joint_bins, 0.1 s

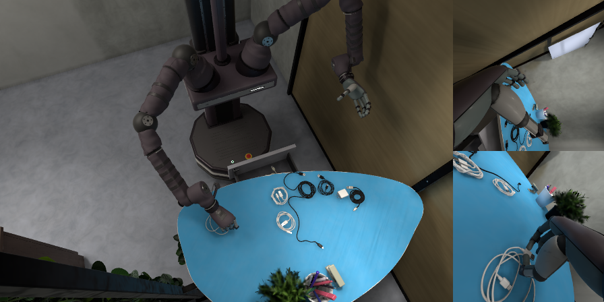R joints 46 76 41 70 137 -13 128, 742 -244 766, 21 -2 -98, 78 61 15, 2, tips 16 28 122, 17 53 124, 7 38 66, -9 37 58, -23 36 52. L joints 75 28 15 117 101 64 -61, 495 430 1034, 73 -68 8, -67 -69 27, 114, tips 15 24 137, 21 -109 141, 4 -109 141, -13 -110 136, -28 -111 118. Torso joints 576. Camera 1048 -274 2103, -45 10 -89, 32 95 -6

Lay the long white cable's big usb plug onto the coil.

124 124 117 130 134 138 143 0 128 128 128 128 128 128 128 128 128 128 128 128 128 128 128 128 128 128 128 128 128 128 255 128 128 128 128 128 128 128 128 128 128 128 128 128 128 128 128
